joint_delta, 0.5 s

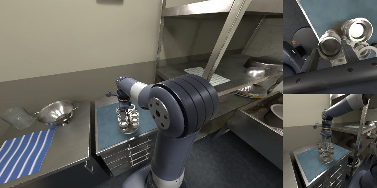R joints -7 13 93 10 72 104, 432 82 208, 2 17 -99, 99 -17 -1, 53. Torso joints 502. Base. Camera 21 121 671, 73 -30 -61, -38 -93 0

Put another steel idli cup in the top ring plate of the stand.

R501507512501482496491 B500500500
